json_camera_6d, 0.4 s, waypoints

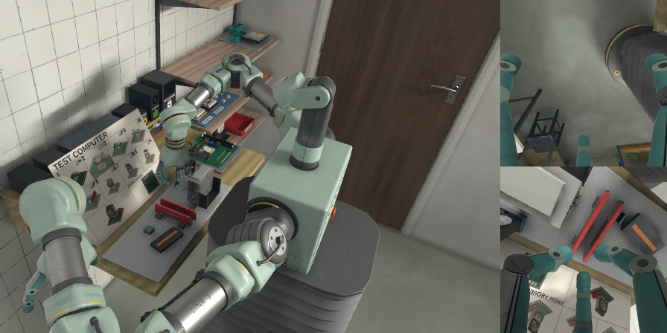R -247 51 1323, -12 79 61, -40 52 -75, 30, tips 0 -23 146, 20 11 147, -20 11 147. L -337 245 781, -11 79 60, 9 -60 80, 142, tips 0 82 147, 71 -41 147, -71 -41 147. Base. Camera 1011, 12 -79 -60
{"right": {"position": [-0.247, 0.051, 1.323], "rotation": [0.909, 0.331, -0.253, -0.399, 0.521, -0.755], "gripper": 0.030, "thumb": [0.000, -0.023, 0.146], "index": [0.020, 0.011, 0.147], "middle": [-0.020, 0.011, 0.147]}, "left": {"position": [-0.337, 0.245, 0.781], "rotation": [-0.989, -0.145, 0.003, 0.090, -0.595, 0.799], "gripper": 0.142, "thumb": [0.000, 0.082, 0.147], "index": [0.071, -0.041, 0.147], "middle": [-0.071, -0.041, 0.147]}, "base": [0.000, 0.000, 0.000]}

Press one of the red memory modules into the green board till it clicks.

{"right": {"position": [-0.261, 0.125, 1.327], "rotation": [0.911, 0.328, -0.250, -0.394, 0.518, -0.759], "gripper": 0.030, "thumb": [0.000, -0.023, 0.146], "index": [0.020, 0.011, 0.147], "middle": [-0.019, 0.012, 0.147]}, "left": {"position": [-0.337, 0.245, 0.781], "rotation": [-0.989, -0.146, 0.003, 0.090, -0.595, 0.799], "gripper": 0.142, "thumb": [0.000, 0.082, 0.147], "index": [0.071, -0.041, 0.147], "middle": [-0.071, -0.041, 0.147]}, "base": [0.000, 0.000, 0.000]}
